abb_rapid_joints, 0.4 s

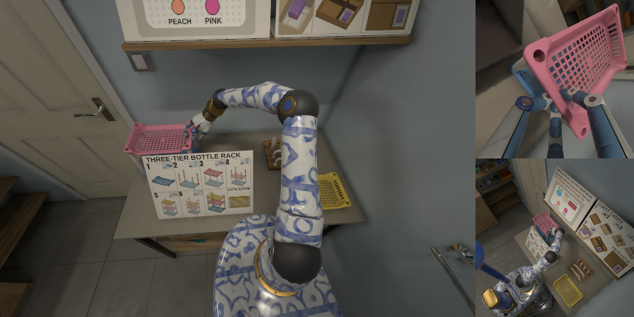R joints 17 52 47 82 2 43 -16, 605 265 200, 6 62 -78, 88 34 34, 0, tips 0 -3 146, 11 9 145, -5 5 145. Torso joints 571. Base. Camera 13 139 787, 60 -9 -80, -15 -99 0
MoveAbsJ [17.0,52.4,47.3,82.4,1.6,42.7,-16.4], vmax, fine, tool0;
g_MoveTo 0.1;
Set_thumb [0.0,-3.2,145.7];
Set_index [11.5,8.5,144.8];
Set_middle [-4.6,4.8,145.4];
Set_torso [570.8];
Set_base [0.0,0.0,0.0];

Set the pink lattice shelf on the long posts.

MoveAbsJ [17.0,52.3,47.4,82.3,1.7,42.8,-16.3], vmax, fine, tool0;
g_MoveTo 19.6;
Set_thumb [0.0,16.6,132.9];
Set_index [-9.7,-4.9,129.3];
Set_middle [17.8,-10.3,126.5];
Set_base [-0.1,-0.1,0.0];
